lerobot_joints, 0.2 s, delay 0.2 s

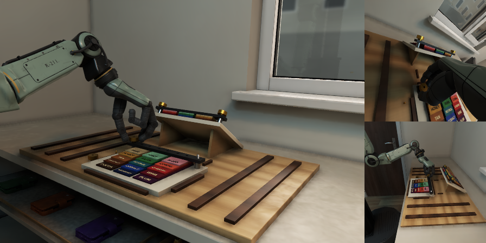R joints 8 5 106 -27 -85 44, 564 -149 72, 0 0 -100, 56 -83 0, 26, tips 19 34 149, 31 79 150, 8 78 149, -13 50 69. Torso joints 700. Camera -167 -533 277, 93 31 -20, 32 -95 3
{"j1.pos": 8.1, "j2.pos": 4.9, "j3.pos": 106.4, "j4.pos": -26.9, "j5.pos": -85.0, "j6.pos": 43.9, "grip.pos": 22, "thumb_x.pos": 19.0, "thumb_y.pos": 33.8, "thumb_z.pos": 148.7, "index_x.pos": 31.0, "index_y.pos": 78.8, "index_z.pos": 149.9, "middle_x.pos": 7.5, "middle_y.pos": 78.3, "middle_z.pos": 148.5, "ring_x.pos": -13.3, "ring_y.pos": 50.3, "ring_z.pos": 69.4, "t1.pos": 700.3}

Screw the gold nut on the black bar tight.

{"j1.pos": 17.1, "j2.pos": 1.8, "j3.pos": 110.0, "j4.pos": -5.6, "j5.pos": -74.9, "j6.pos": 8.7, "grip.pos": 24, "thumb_x.pos": 19.2, "thumb_y.pos": 32.6, "thumb_z.pos": 148.7, "index_x.pos": 31.0, "index_y.pos": 78.8, "index_z.pos": 149.9, "middle_x.pos": 8.5, "middle_y.pos": 79.4, "middle_z.pos": 149.7, "ring_x.pos": -13.3, "ring_y.pos": 49.1, "ring_z.pos": 78.2, "t1.pos": 700.3}
